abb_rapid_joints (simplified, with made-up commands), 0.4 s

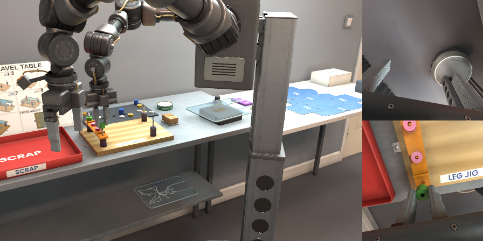R joints 92 -13 -113 77 -68 8 50, 480 71 965, 0 0 -100, -75 -66 0, 22. L joints -31 120 17 118 -62 14 134, 396 494 1102, 0 0 -100, 0 -100 0, 110. Torso joints 845. Base. Camera 7 1233 1453, 14 -92 -36, -99 -16 2
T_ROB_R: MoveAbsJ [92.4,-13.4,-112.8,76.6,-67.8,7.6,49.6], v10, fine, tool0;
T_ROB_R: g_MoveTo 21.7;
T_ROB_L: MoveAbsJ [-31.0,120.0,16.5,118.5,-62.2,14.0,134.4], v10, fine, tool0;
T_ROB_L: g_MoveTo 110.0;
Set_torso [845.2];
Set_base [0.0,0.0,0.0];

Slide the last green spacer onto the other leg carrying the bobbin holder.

T_ROB_R: MoveAbsJ [88.7,-14.1,-115.1,73.7,-65.8,5.5,47.9], v100, fine, tool0;
T_ROB_R: g_MoveTo 15.8;
T_ROB_L: MoveAbsJ [-31.0,119.9,16.5,118.5,-62.3,14.0,134.4], v10, fine, tool0;
Set_base [0.2,0.0,0.0];
